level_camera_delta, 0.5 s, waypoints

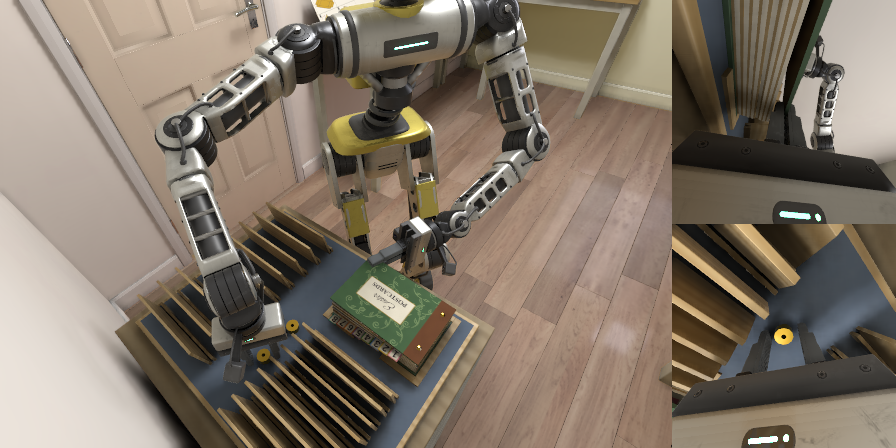R -180 615 279, 0 100 0, -97 -1 -24, 38. L 36 570 446, -87 -2 -48, 5 -100 -5, 3. Base. Camera 642, -5 71 70, 100 7 0

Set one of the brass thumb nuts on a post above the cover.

R500501500500500500462 L500500500500500500497 B500500500
